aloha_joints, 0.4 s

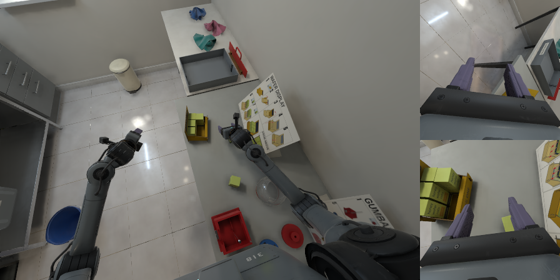R joints 1 21 -20 107 -1 -59 -147, 557 -221 915, 71 0 -71, -5 -100 -4, 68. L joints 18 32 -22 103 -33 -61 -71, 611 246 981, 71 0 -71, 50 -71 50, 58. Torso joints 667. Base. Camera 216 -18 1616, 38 -12 -92, -30 -95 0
[0.313, 0.555, -0.383, 1.802, -0.570, -1.064, -1.235, 0.62, 0.023, 0.374, -0.344, 1.862, -0.021, -1.030, -2.561, 0.72, 0.667, 0.000, 0.000, 0.000]

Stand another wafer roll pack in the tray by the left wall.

[0.315, 0.555, -0.383, 1.801, -0.571, -1.065, -1.236, 0.62, -0.187, 0.427, -0.112, 2.022, -0.323, -0.958, -2.496, 0.72, 0.666, 0.000, 0.000, 0.000]
